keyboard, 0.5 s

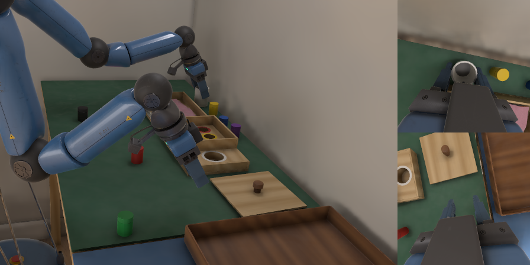R 46 474 870, 47 86 17, 34 0 -94, 45. L 66 518 1592, 37 91 16, 38 0 -92, 55. Base. Camera 563, 4 39 92, 99 -11 0

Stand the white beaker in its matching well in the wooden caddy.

L> d1 x6
